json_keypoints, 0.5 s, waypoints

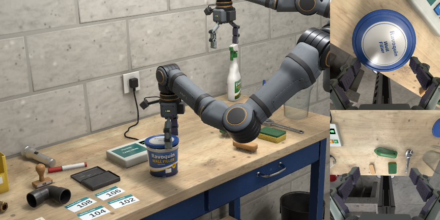R 626 34 1251, -1 0 -100, 0 -100 0, 106. L 471 440 1014, 0 0 -100, 65 -76 0, 105. Camera -772 1432 1643, 75 -58 -31, -63 -78 -5
{"right": {"points": [626.8, 33.8, 1371.1, 626.2, 96.6, 1251.0, 626.0, -29.4, 1251.2]}, "left": {"points": [470.9, 440.5, 1133.5, 511.2, 392.4, 1013.8, 430.7, 487.5, 1013.3]}}

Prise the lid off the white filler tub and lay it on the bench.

{"right": {"points": [626.0, 33.4, 1371.7, 625.6, 96.3, 1251.7, 625.5, -29.7, 1251.7]}, "left": {"points": [460.1, 433.2, 1151.0, 508.1, 395.1, 1032.7, 433.3, 483.6, 1030.6]}}
